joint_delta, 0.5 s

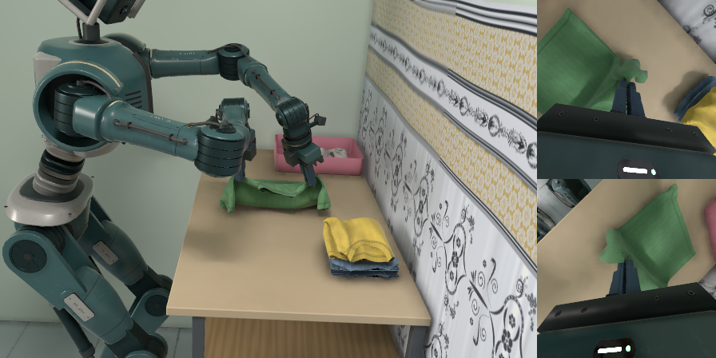R joints 83 28 -90 116 -102 66 -62, 382 25 108, 10 39 -92, 46 80 39, 2. L joints 96 2 -108 70 78 -83 -82, 565 16 107, 33 27 -91, 48 -87 -8, 4. Torso joints 341. Base. Camera 340 -1358 646, 8 93 -37, 100 -6 6

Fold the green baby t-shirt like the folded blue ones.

R476535494512494478494498 L481472490483480506531502
